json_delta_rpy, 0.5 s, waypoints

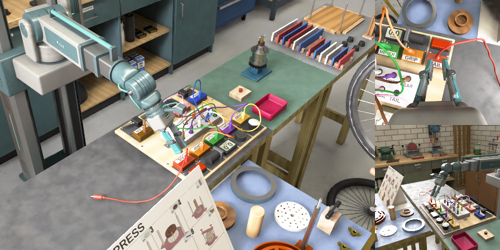R 744 -16 87, 58 15 -80, 26 -97 0, 20. Camera 1369 -743 960, -49 60 -63, 75 66 5

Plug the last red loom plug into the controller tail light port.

{"arm": {"position": {"x": -31.3, "y": -52.4, "z": 99.0}, "rotation": {"roll": -8.6, "pitch": 17.5, "yaw": 3.5}}}
